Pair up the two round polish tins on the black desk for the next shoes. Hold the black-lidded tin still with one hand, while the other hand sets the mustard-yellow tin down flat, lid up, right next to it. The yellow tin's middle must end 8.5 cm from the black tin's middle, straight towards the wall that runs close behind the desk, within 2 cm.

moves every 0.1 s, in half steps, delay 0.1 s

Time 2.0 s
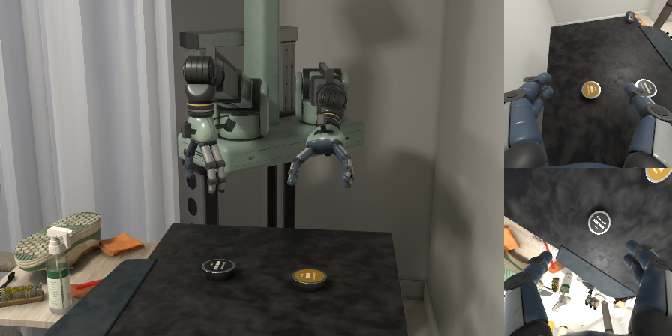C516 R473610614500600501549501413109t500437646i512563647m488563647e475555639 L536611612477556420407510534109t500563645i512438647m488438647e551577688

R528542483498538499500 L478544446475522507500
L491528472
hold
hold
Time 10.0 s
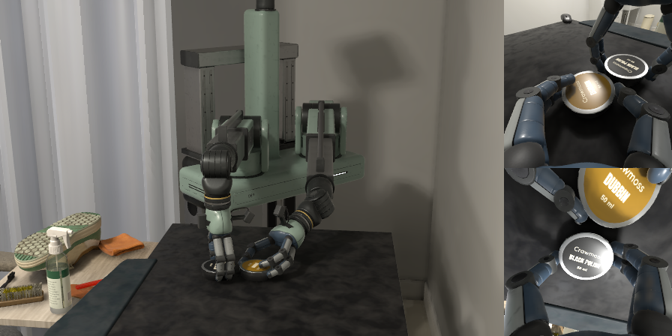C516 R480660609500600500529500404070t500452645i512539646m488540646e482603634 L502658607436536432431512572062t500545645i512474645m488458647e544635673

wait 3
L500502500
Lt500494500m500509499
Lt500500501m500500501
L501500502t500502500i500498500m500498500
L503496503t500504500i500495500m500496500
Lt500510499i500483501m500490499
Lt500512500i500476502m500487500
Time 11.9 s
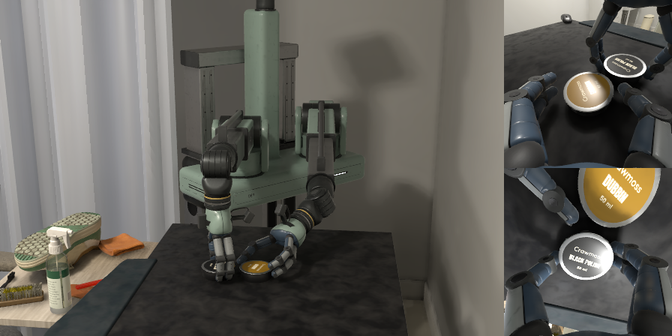C516 R480660609500600500529500404072t500451645i512540647m488541647e482603634 L503657608436536432431512572091t500554645i512447647m488446647e545634675

R499474502t500487500i500517500m500517500 L536452542
R499444502t500490500i500515500m500514500 L542450548
R499412502t500496500 L545454551
R500388500 L545460551
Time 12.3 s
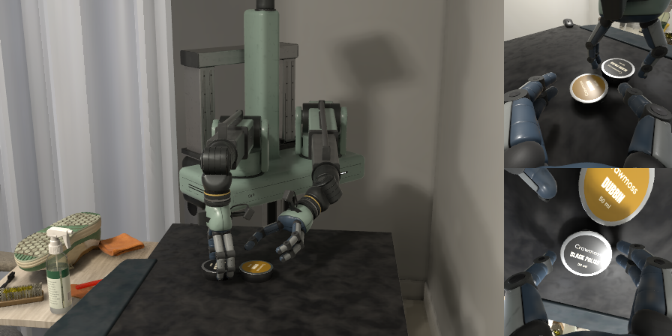C516 R480656609500600500529500404095t500441645i512553647m488554647e482600634 L508649614436536432431512571091t500554645i512447647m488446647e549627680

R499380502 L541470545
R499386502 L534476539
R499420502 L521486527
hold
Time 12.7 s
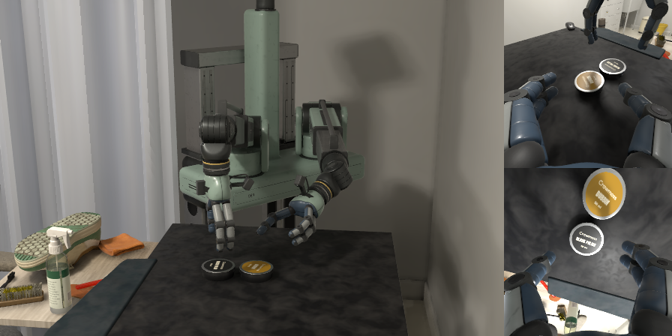C516 R480638609500600500529499404097t500442645i512557647m488557647e481584633 L515643621436536432431513571091t500554645i512447647m488446647e555622688

hold
hold
hold
hold
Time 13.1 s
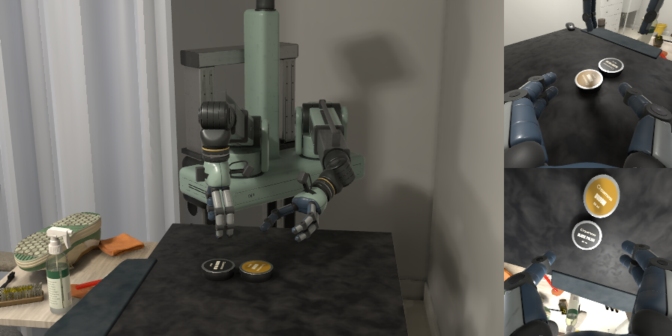C516 R480633609500600500529500404098t500442645i512557647m488557647e481580633 L517643623436536432431512571091t500554645i512447647m488446647e556621690

hold
hold
hold
hold
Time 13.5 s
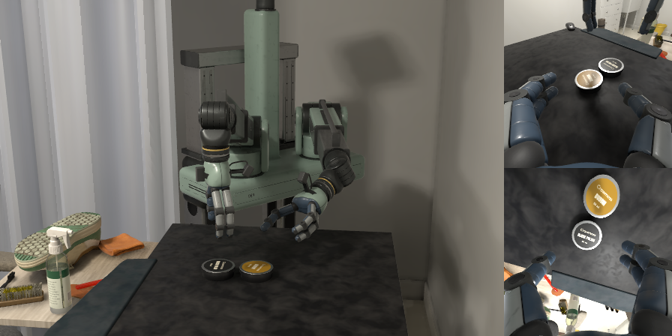C516 R480633609500600500529500404098t500442645i512557647m488557647e481580633 L517643623436536432431512572091t500554645i512447647m488446647e556621690

hold
hold
hold
hold
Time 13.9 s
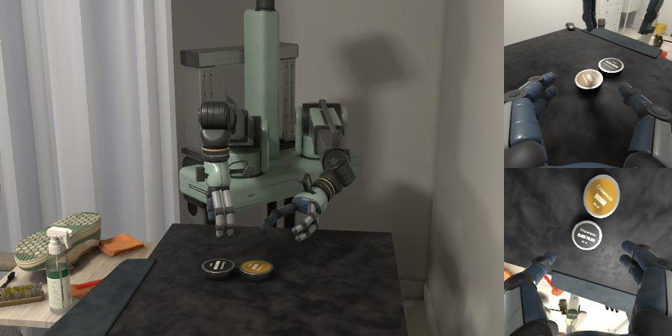C516 R480633609500600500529500404098t500442645i512557647m488557647e481580633 L517643623436536432431512572091t500554645i512447647m488446647e556621689

done
